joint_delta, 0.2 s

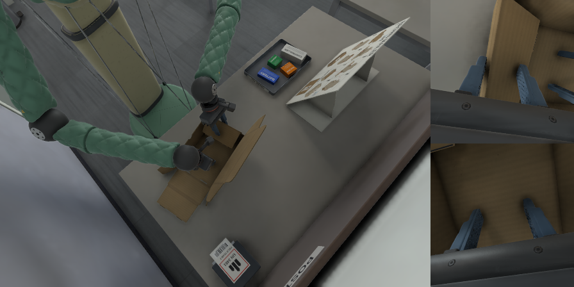R joints 12 26 -27 90 47 -83 -71, 667 -205 17, -2 34 -94, 100 6 0, 60. L joints 35 20 -73 96 23 -78 73, 654 -75 71, 32 -7 -94, 4 -100 8, 45. Torso joints 925. Base. Camera 941 -374 929, -29 25 -93, 80 59 -9

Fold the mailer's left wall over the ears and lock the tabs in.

R499499499495497505498500 L504480470467448461514491 T497 B500500500
